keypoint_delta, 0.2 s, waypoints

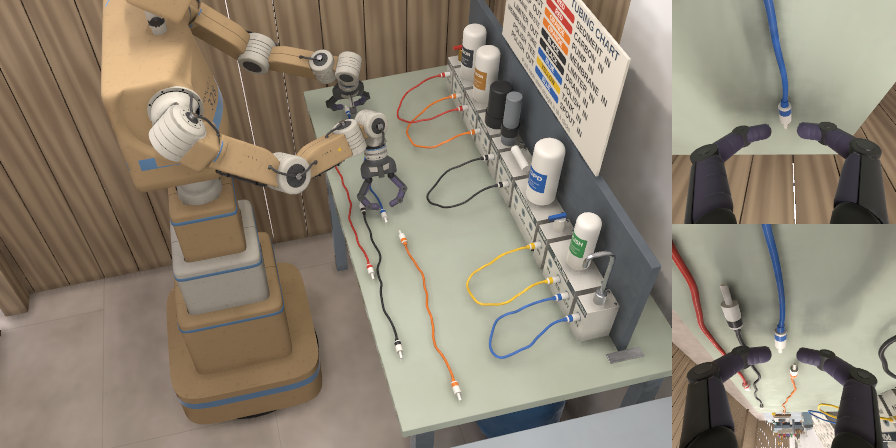R 33 1400 1308, 11 91 -39, 98 -3 20, 26, tips 0 -21 130, 0 21 131. L -61 1402 1739, -5 91 41, -98 3 -20, 26, tips 0 22 130, 0 -21 130. Base. Camera 1428, -5 74 67, 100 7 0

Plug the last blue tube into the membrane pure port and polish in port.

R503523498497499500488502498t500502500i500498499 L501523499505498501482501496t500494498i500508496 B499500500
